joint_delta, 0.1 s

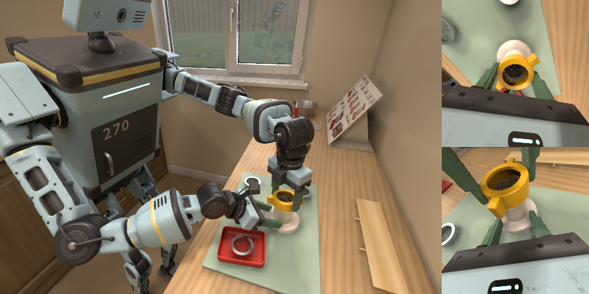R joints 54 12 -49 85 -148 43 4, 598 39 36, 61 60 -52, 70 -71 0, 56. L joints 94 1 -71 43 -114 93 100, 623 63 95, 2 1 -100, 88 -48 1, 68. Torso joints 477. Base. Camera 707 -431 537, -44 75 -49, 87 50 -3

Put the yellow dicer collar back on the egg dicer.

R502497496487507504497499 L499496498489499494495491 B500500500
